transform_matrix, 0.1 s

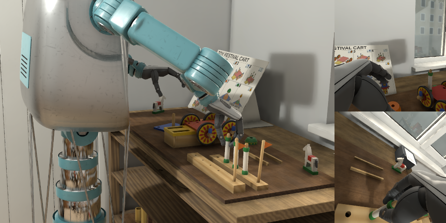R 404 -244 851, 0 0 -100, 87 -50 0, 8, tips 15 34 124, 21 58 125, 4 57 126. L 430 258 923, 26 -71 -65, -94 -4 -34, 89, tips 15 5 124, 21 -98 125, 4 -99 125. Base. Camera -366 -1599 1307, 38 90 -23, 92 -38 2
right matrix: 0.500 0.866 -0.001 0.404 0.866 -0.500 -0.002 -0.244 -0.003 0.000 -1.000 0.851; gripper: 0.008; thumb: 0.015 0.034 0.124; index: 0.021 0.058 0.125; middle: 0.004 0.057 0.126
left matrix: -0.216 -0.940 0.265 0.430 -0.701 -0.039 -0.712 0.258 0.680 -0.340 -0.650 0.923; gripper: 0.089; thumb: 0.015 0.005 0.124; index: 0.021 -0.098 0.125; middle: 0.004 -0.099 0.125
base: 0.000 0.000 0.000

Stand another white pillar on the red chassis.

right matrix: 0.500 0.866 -0.001 0.404 0.866 -0.500 -0.002 -0.244 -0.003 0.000 -1.000 0.852; gripper: 0.010; thumb: 0.015 0.032 0.124; index: 0.021 0.054 0.125; middle: 0.004 0.059 0.125
left thumb: 0.016 0.005 0.124; index: 0.021 -0.099 0.125; middle: 0.004 -0.099 0.126
